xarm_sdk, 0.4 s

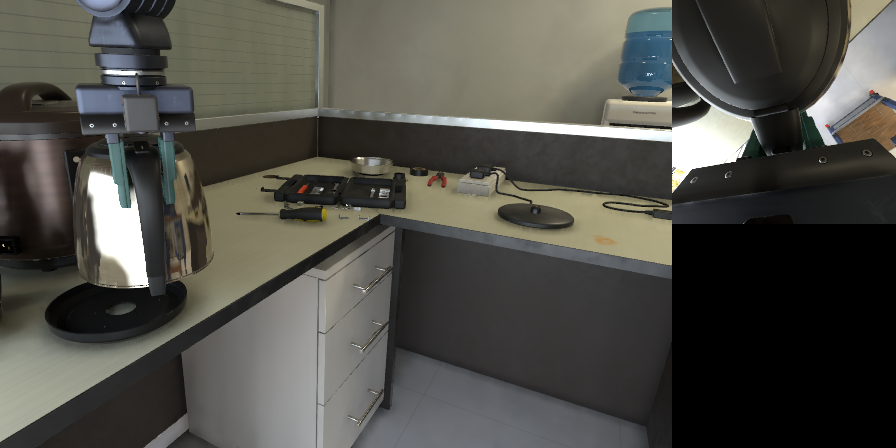R 1035 157 175, 2 -2 -100, -55 -84 0, 36. Camera 603 490 310, 46 -83 -31, -87 -49 2
arm.set_servo_cartesian([1035.4, 157.2, 174.7, 179.9, -1.6, -33.0])
arm.set_gripper_position(279)

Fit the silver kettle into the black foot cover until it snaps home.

arm.set_servo_cartesian([1039.4, 199.9, 173.1, 180.0, -2.3, -29.8])
arm.set_gripper_position(200)
